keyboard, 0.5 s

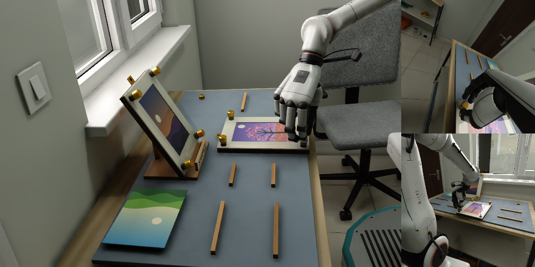R 239 558 1004, 0 100 2, -62 1 -78, 25, tips 22 43 177, 34 90 178, 9 90 178, -14 57 94, -30 55 85. Base. Camera 632, -5 47 88, 99 10 0

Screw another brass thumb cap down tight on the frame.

> a1 f2 w1 q50 x1 thumb 0 2 0 index 0 -2 0 middle 0 -2 0
